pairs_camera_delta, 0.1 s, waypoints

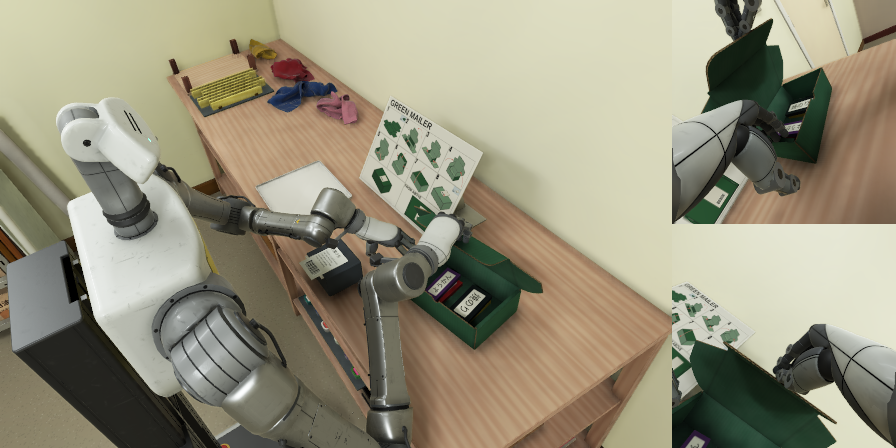R 260 28 1044, 53 15 83, 39 -91 -9, 0, tips 19 54 131, 26 61 137, 6 52 133, -12 55 131. L 149 103 1228, 32 71 62, -93 10 36, 65, tips 12 -10 134, 25 -91 136, 6 -92 136, -11 -92 132. Base. Camera 1016, -13 -73 -68

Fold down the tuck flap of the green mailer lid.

R: position x=+19 y=+28 z=+39 rotation rx=-0.4 ry=-0.5 rz=+0.5 grip=+1 thumb thumb_x=-1 thumb_y=+1 thumb_z=-1 index index_x=-3 index_y=-12 index_z=-4 middle middle_x=+0 middle_y=+0 middle_z=+1 ring ring_x=+0 ring_y=+0 ring_z=+0 | L: position x=+1 y=+4 z=+5 rotation rx=+0.1 ry=-1.2 rz=+0.9 grip=-1 thumb thumb_x=+0 thumb_y=+0 thumb_z=+0 index index_x=+0 index_y=+0 index_z=+0 middle middle_x=+1 middle_y=+4 middle_z=+1 ring ring_x=+0 ring_y=+0 ring_z=+0 | base forward=+0 left=+0 turn_left=+0.0
